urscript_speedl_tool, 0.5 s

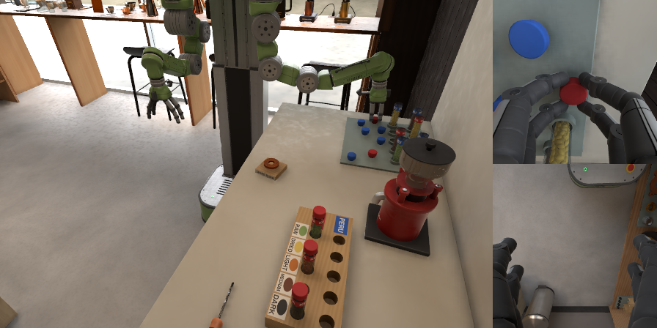R -381 613 1169, 0 100 0, 94 0 -33, 126, tips 18 -74 147, 18 74 147, -18 74 147, -18 -74 147. L 574 676 1215, 11 99 -4, 33 0 95, 10, tips 19 11 148, 18 -15 147, -18 -15 147, -18 11 148. Base. Camera 711, -2 61 79, 100 3 0

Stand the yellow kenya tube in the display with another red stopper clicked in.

speedl(in_tool([0.000, 0.000, 0.000, 0.00, 0.00, 0.00]), a=5) # right
rq_move(0) # right
set_thumb([0.000, 0.000, 0.000]) # right
set_index([0.000, 0.000, 0.000]) # right
set_middle([0.000, 0.000, 0.000]) # right
set_ring([0.000, 0.000, 0.000]) # right
speedl(in_tool([-0.020, -0.032, -0.099, 0.00, 0.00, 0.00]), a=5) # left
rq_move(255) # left
set_thumb([0.000, -0.015, -0.005]) # left
set_index([0.000, 0.021, -0.009]) # left
set_middle([0.000, 0.020, -0.007]) # left
set_ring([0.000, -0.016, -0.009]) # left
set_base([0.000, 0.000, 0.000])
